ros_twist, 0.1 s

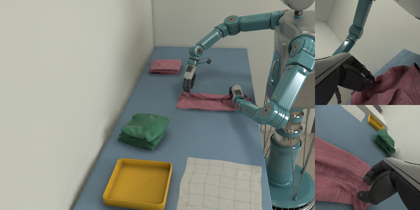R 577 -52 66, -1 -4 -100, 39 92 -5, 27, tips 15 26 124, 21 68 126, 4 68 125. L 327 -28 53, 21 -73 -65, -18 62 -76, 0, tips 15 -40 125, 22 -51 126, 3 -48 125. Base. Camera 429 1620 966, 17 -84 -52, -98 -18 -4

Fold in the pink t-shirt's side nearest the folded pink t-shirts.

right_twist: {linear: {x: 0.005, y: -0.066, z: 0.031}, angular: {x: 0.41, y: -0.17, z: -0.30}}
right_gripper: {position: 0.027}
right_thumb: {thumb_x: 0.000, thumb_y: 0.000, thumb_z: 0.000}
right_index: {index_x: 0.000, index_y: 0.000, index_z: 0.000}
right_middle: {middle_x: 0.000, middle_y: 0.000, middle_z: 0.000}
left_twist: {linear: {x: 0.000, y: 0.000, z: 0.000}, angular: {x: 0.00, y: 0.00, z: 0.00}}
left_gripper: {position: 0.000}
left_thumb: {thumb_x: 0.000, thumb_y: 0.000, thumb_z: 0.000}
left_index: {index_x: 0.000, index_y: 0.000, index_z: 0.000}
left_middle: {middle_x: 0.000, middle_y: 0.000, middle_z: 0.000}
cmd_vel: {linear: {x: 0.000, y: 0.000}, angular: {z: 0.00}}
